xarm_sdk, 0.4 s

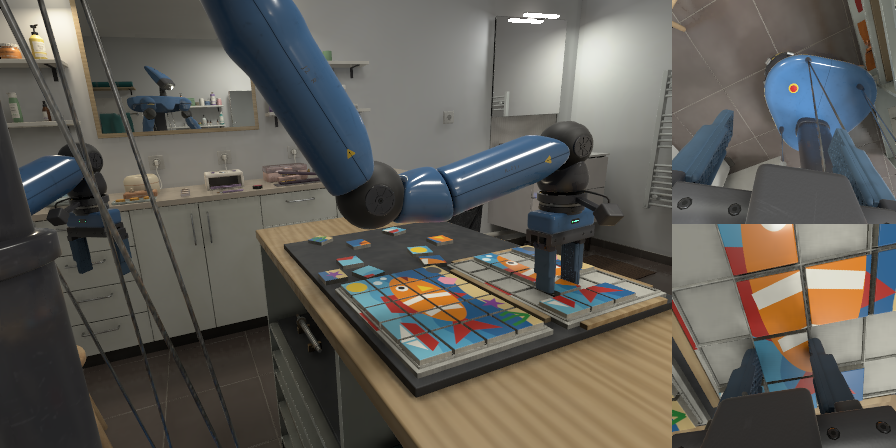R 298 -661 900, -1 -4 -100, 59 -81 3, 47. L 235 217 911, 0 0 -100, 0 -100 0, 94. Base. Camera -368 -460 1172, 93 25 -25, 25 -97 -6
right.set_servo_cartesian([298.0, -661.1, 900.5, 178.3, 1.7, 36.0])
right.set_gripper_position(424)
left.set_servo_cartesian([234.9, 217.0, 911.0, 179.8, 0.0, -0.1])
left.set_gripper_position(850)
base.move(0.0, 0.0, 0.0)

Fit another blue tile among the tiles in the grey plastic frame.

right.set_servo_cartesian([297.9, -661.6, 898.9, 180.0, -0.2, 36.0])
right.set_gripper_position(560)
left.set_servo_cartesian([235.0, 216.8, 911.0, 179.8, 0.0, -0.1])
base.move(-0.1, -0.1, 0.0)
